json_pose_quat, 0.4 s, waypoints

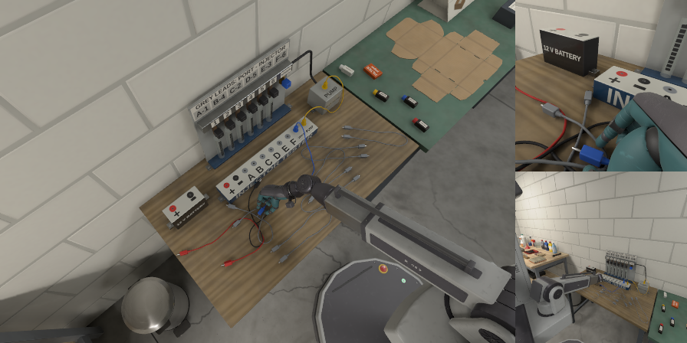R 634 302 801, -22 48 -85, 90 43 1, 10, tips 15 27 122, 15 68 123, 6 36 86, -9 32 79, -18 32 70. Base. Camera 305 491 1949, 38 -20 -90, -50 -87 -2
{"arm": {"position": [0.634, 0.302, 0.801], "rotation": [0.233, -0.513, -0.812, -0.150], "gripper": 0.010, "thumb": [0.015, 0.027, 0.122], "index": [0.015, 0.068, 0.123], "middle": [0.006, 0.036, 0.086], "ring": [-0.009, 0.032, 0.079], "little": [-0.018, 0.032, 0.070]}, "base": [0.000, 0.000, 0.000]}

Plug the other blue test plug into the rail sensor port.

{"arm": {"position": [0.636, 0.304, 0.800], "rotation": [0.246, -0.519, -0.801, -0.167], "gripper": 0.006, "thumb": [0.015, 0.031, 0.122], "index": [0.016, 0.065, 0.122], "ring": [-0.009, 0.031, 0.078], "little": [-0.018, 0.032, 0.071]}}
